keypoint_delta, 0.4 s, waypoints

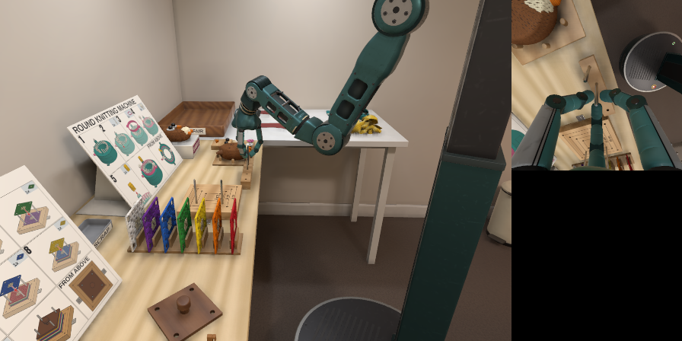R -33 409 1050, 0 100 0, 59 0 -81, 12, tips 0 -14 152, 12 7 152, -13 7 152. Base. Camera 503, 0 41 91, 100 1 0

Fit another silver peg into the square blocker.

R499502500509501490495501510t500506500i494497500m506497500 B500500501
